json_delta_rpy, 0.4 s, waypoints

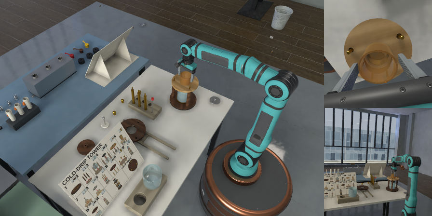R 614 -77 228, 0 0 -100, 99 -12 0, 88. Base. Camera 39 1045 1340, 37 -55 -75, -82 -58 2

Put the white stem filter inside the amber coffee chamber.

{"arm": {"position": {"x": 8.3, "y": 13.0, "z": 38.8}, "rotation": {"roll": -0.4, "pitch": 0.3, "yaw": 0.1}}}
